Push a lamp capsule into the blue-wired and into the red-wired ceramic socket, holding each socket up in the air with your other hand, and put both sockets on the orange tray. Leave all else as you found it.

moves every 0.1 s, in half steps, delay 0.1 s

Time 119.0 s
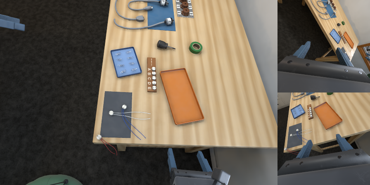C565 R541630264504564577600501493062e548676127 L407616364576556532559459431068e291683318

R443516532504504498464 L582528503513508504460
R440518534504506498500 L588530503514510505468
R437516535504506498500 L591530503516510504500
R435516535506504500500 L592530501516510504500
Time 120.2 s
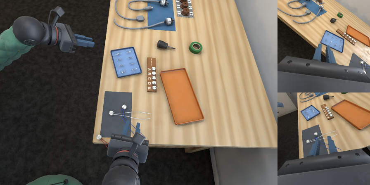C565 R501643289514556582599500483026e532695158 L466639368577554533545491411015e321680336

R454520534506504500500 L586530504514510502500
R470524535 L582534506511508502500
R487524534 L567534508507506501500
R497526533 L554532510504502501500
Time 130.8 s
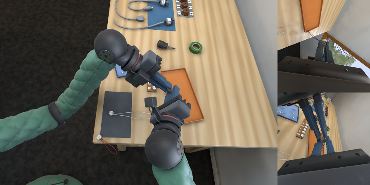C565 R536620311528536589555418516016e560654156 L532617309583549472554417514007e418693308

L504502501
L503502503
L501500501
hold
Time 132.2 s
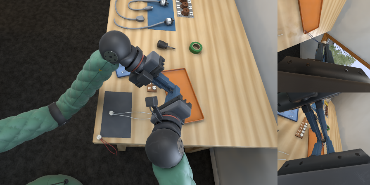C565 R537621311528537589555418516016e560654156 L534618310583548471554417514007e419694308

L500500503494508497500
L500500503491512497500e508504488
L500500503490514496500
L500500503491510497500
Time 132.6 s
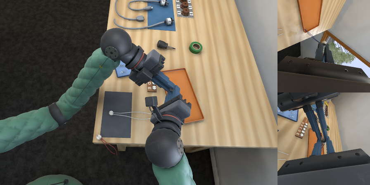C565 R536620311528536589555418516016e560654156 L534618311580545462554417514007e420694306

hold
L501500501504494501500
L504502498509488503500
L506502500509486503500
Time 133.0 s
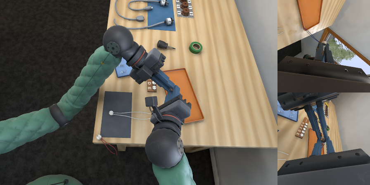C565 R537620311528536589555418516016e560654156 L534618311580545461554417514007e420694306

L504504501507490501500
L501502501
L499500501
L496496499
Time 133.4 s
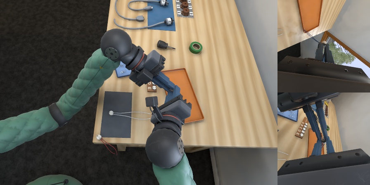C565 R537620311528536589555418516016e560654156 L534618310582547467554417514007e419694307

L491492497
L491494497
hold
L496496499
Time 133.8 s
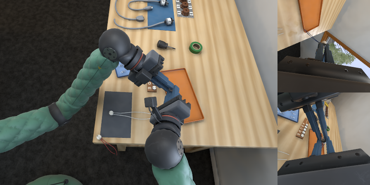C565 R536620311527536589555418516016e560654156 L533618310582547467553417514007e419694307

hold
hold
hold
hold
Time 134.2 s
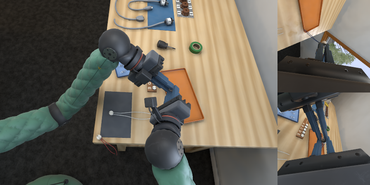C565 R536620311527536589555418516016e560654156 L533618310582547467554417514007e419694307

L496496499500500500510
L497496500500500500507
hold
hold
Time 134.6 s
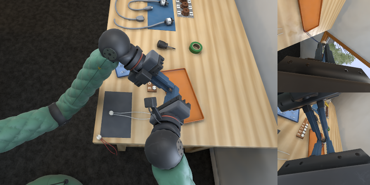C565 R536620311527536589555418516016e560654156 L533617310582547468553417514014e419694307

L494498500
hold
L494494500
L489490503
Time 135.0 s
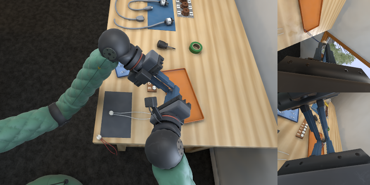C565 R536620311528536589555418516016e560654156 L533618310582547468554417514014e419694307

L476486508
R499498501 L462480514
R500498503499500504500 L454478520506502500500e484496517
R507500507497500509500 L454488528514506500500
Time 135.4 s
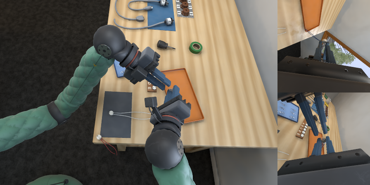C565 R536620311527536589556418516016e560654156 L527615312582547468554417514014e416693310

R513502512496500513500 L458500530521508498500
R517504516496500519500 L464512532525510496500
R522504518495500520500 L467520532531512496500
R523504516494498521500 L470522532534514496500
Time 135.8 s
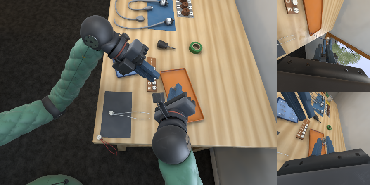C565 R540621314523542588565426518016e560653158 L519616319581551471552415496014e407692318

R523504516494500521500 L470522532534514496500e451500526
R523504516495500523500 L470522532534512496500e451502523
R522504518495500523500 L470522532534512496500e448502523
R523504516494500521500 L469522534534512496500e447500524
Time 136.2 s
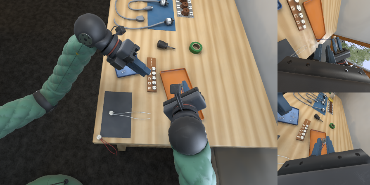C565 R545623318515549586576439522016e560652161 L513622326580556477548418469014e395692324

R523504516494500521500 L469520534532514495500e448500520
R522504518495500523500 L470520532532514495500
R522506518495500523500 L471520533534512496500
R520510519495500520500 L471520533534512496500
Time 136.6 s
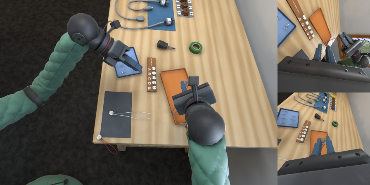C565 R550624322506554584585454524016e559652165 L507627333580558483541427445014e383691329

R518518522495500520500 L470520532534512496500
R509530528495500520500 L470522532534512496500
R507540531495500520500 L471520531532512495500
R504548534495500520500 L470520532534514496500e451502506
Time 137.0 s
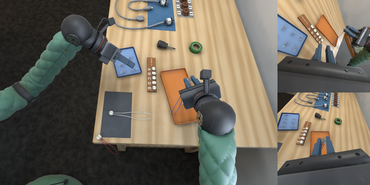C565 R554630328497558581591468526016e557654171 L500632341580559491533443425014e370691332

R501552534495500520500 L471520533532514498500e452500504
R501552534495500520500 L473518532531512496500
R500550535495500520500 L471518531534512496500
R500550535495500520500 L471520531534512496500
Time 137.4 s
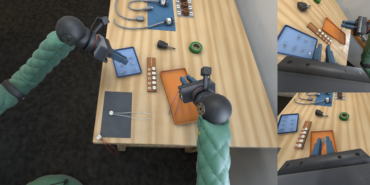C565 R554642336487560579595484527016e553658177 L494637348581558497524463410014e358690333

R500548533496500519500 L473518532534512496500
R502544527496500516500 L473520532534512496500
R502536521498500511500 L477518528532512495500
R500524514499500507500 L487522523527510495500
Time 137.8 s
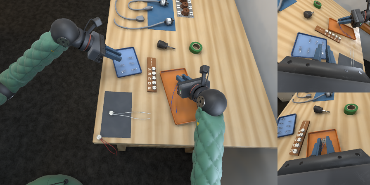C565 R554653343479560577596498528016e549662183 L488642356583556504514486402014e345689334

R499516507 L501526520521508498500
R502510504 L520530511513506498500
R501508501 L531532507
R500504500 L528524502503500500500e529518489
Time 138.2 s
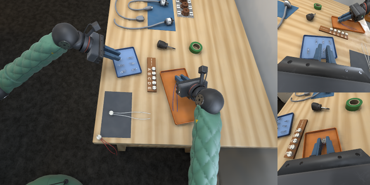C565 R554657345478560577596500528016e548663184 L490649360585553506508499400014e343690332

R500502500 L520512499
L508504497
hold
hold
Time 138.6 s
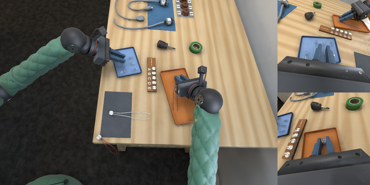C565 R554658346478560577596500528016e548663185 L494652360584553507508500400014e345692331

R500498497499500501500
hold
hold
L503494497
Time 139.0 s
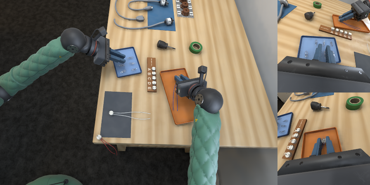C565 R554658346478560576596500528016e548663185 L494652360584553507508500400014e345692331

L504494496
L501496496
hold
hold
R500498497500500500510
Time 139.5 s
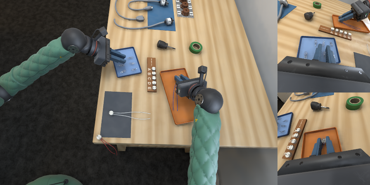C565 R554658346478561576596500528016e548663185 L494652360584553507508500400014e346692332

hold
hold
hold
hold
hold
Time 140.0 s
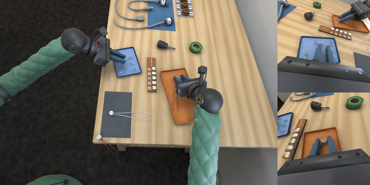C565 R554658346478561576596500528026e548663185 L494652360584553507508500400014e346692332

R501488493
R504478487
R506464479
R503456470
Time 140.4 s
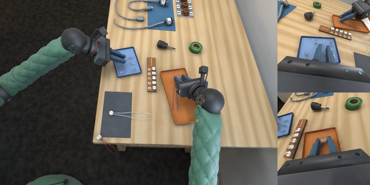C565 R555655344478561576596500528026e549662183 L494652360584553507508500400014e346692332

R497452462500498500500
R486460457500494500500 L500496497
R464470445501486501500
R441482434501478501500
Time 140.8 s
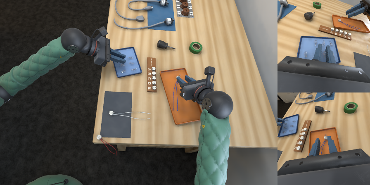C565 R553647336476560576595500531026e553660176 L494652360584553507508500400014e346692332

R428490424501474501500
R420494422503470503500
R417498422503470503500e493532461
R417496422501470501500e492530462
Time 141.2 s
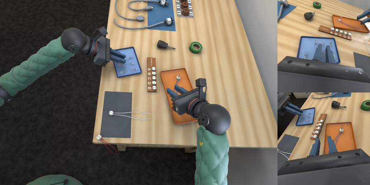C565 R537645320461559571587500549026e553665165 L494652360584553507508500400014e346692332

R418496421501470501500
R415496418503470503500
R415498418502470504500
R417496419500468503500
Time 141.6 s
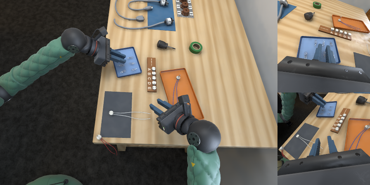C565 R520645303446557562575500566026e552669155 L494652360584553507508500400014e346692331

R420496419501468501500
R420496419503470503500
R420498419502470504500
R420498422501470501500
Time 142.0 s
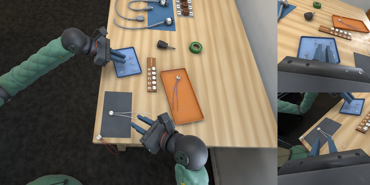C565 R502645286433556549559500581026e551672147 L494652360584553507508500400014e346692331

R423504433501474501500
R429510447501478501500
R440520474500486503500
R449528496499492501500
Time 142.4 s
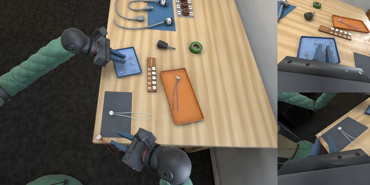C565 R487646273425555537545499590026e549676145 L494652360584553507508500400014e346692331

R465526505
R479516505
R490508502
R496502499
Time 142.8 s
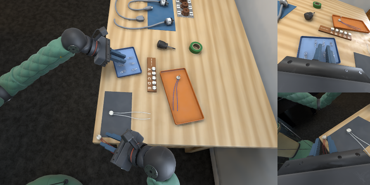C565 R480652275424555535543500590026e547679146 L494652360584553507508500400014e346692332

hold
hold
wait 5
R503498494
hold
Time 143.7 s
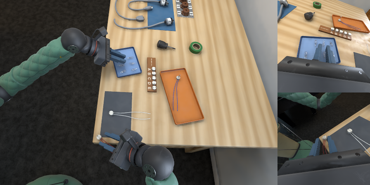C565 R480652275424555535543500590026e547679146 L494652360584553507508500400014e346692331

hold
hold
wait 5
R497502500501502501500
R494506500503506500500
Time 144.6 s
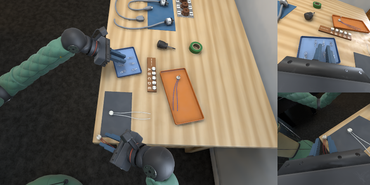C565 R480652274424555536543500590026e547679146 L494652360584553507508500400014e346692331

R493508499501506499500
R494508497500504500500
R496506499500504500500
hold
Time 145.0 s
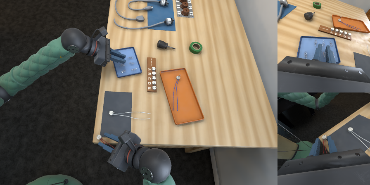C565 R479655275426555539546500589026e546680144 L494652360584553507508500400014e346692331

hold
hold
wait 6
R496498499500498500500 L507502498
R492500503500496500500 L513508498
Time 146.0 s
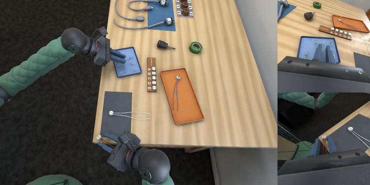C565 R478655275426555539546500589026e546681144 L495652360584553507508500400014e346692331

R489504506500494500500 L518514498
R486508506500494500500 L523518499499502499500
R485508505 L521516501
R485510505e488516513 L517512499
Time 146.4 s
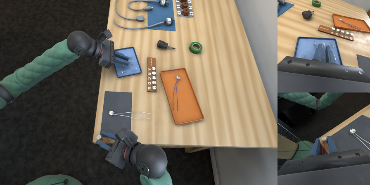C565 R475657277425555536543500590026e545682148 L499656361585553506507499400014e349693330

R489508503 L511508497
R492506500 L508504497
R496502499
hold
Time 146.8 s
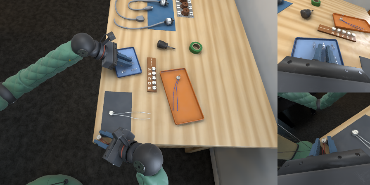C565 R474658277425555536543500590026e543684149 L501658360585553506507499400014e351694330

R499498499500500500474 L499498499501500501486
hold
hold
hold
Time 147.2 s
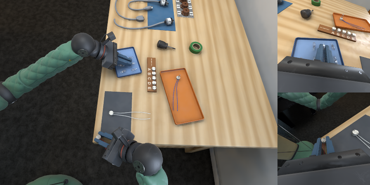C565 R473658277425555536543500590016e543684149 L501658361585553506507500400007e351694330

hold
hold
hold
hold
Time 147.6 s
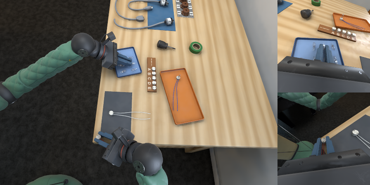C565 R473658277425555536543500590016e543684149 L501658361585553506507500400007e351694330

hold
hold
hold
hold
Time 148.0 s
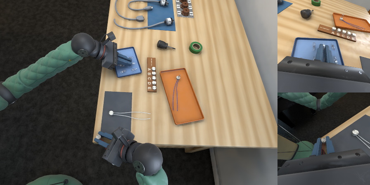C565 R473658277425555536543500590016e543684149 L501658361585553506507500400007e351694330

hold
hold
hold
hold
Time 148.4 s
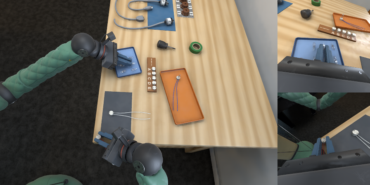C565 R473658277425555536543500590016e543684149 L501658361585553506507500400007e351694330

hold
hold
hold
hold
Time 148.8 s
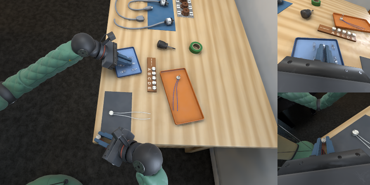C565 R473658277425555536543500590016e543684149 L501658361585553506507500400007e351694330

hold
hold
R500486497 L500486497
R501472499 L500472497
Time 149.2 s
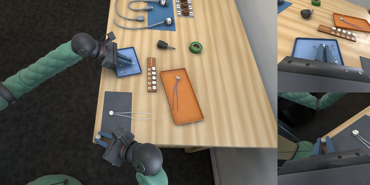C565 R473657277425555536543500590016e544683149 L501657361585553506507500400007e351694330

R501456501501500499500 L498452493497500500500
R503446508503502497500 L494436486494500500500
R509448522507504496500 L485422472489500500500
R514458535511506491500 L477418457482500502500e527482515
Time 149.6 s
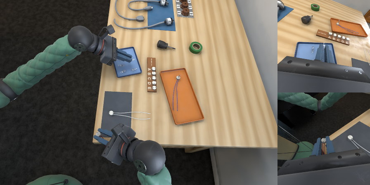C565 R475648280426556538544497590016e546679154 L500645358584553504508495400007e354689334

R518466545514510488500 L471416446476500505500e532482513
R521472550515512487500 L468416440473500505500
R523476552515512487500 L467416439473500505500
R523474554515510484500 L465416437472502504500
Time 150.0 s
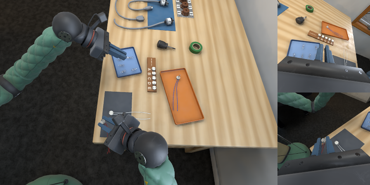C565 R479642291435558549550484585016e548675161 L493628346583556494509477403007e359685338

R521474553515510484500 L467416439472502504500
R523476552515512487500 L471422443475500504500e540480513
R523474552515512487500 L476434450479500505500e537484510
R521474550517512485500 L482450464477498504500
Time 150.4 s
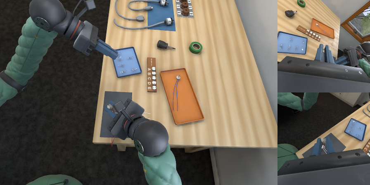C565 R484637303445558560554469579016e549671169 L487612335581556484510459409007e366680341

R523472552517512485500 L489470479454476509500
R523472552515510487500 L497490492427452516500
R523472552515510484500 L500496497414442521500e543526475
R523472552515512484500 L500498497413440523500
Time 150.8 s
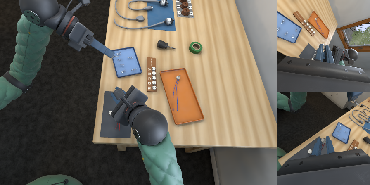C565 R489632315457556571555455570016e549667176 L485609332581555480538425445007e373682338

R523474549515512487500 L501498496416440522500
R521472550515512487500 L500496494413438523500e549526469
R523472552517512485500 L498496496412440521500
R524472550517512485500 L500496497417442521500
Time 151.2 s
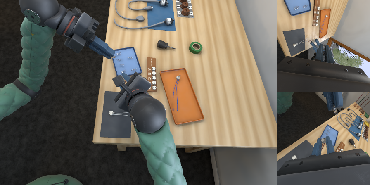C565 R494627327469552580555442559016e548664183 L485609332581556480559422521007e382687332

R520474543514510488500 L504500498449464513500e518510487
R515476533510508490500 L507502498e489500503
R505480521507504493500 L511508500e471494514
R499484507504502496500 L516514501e479498508
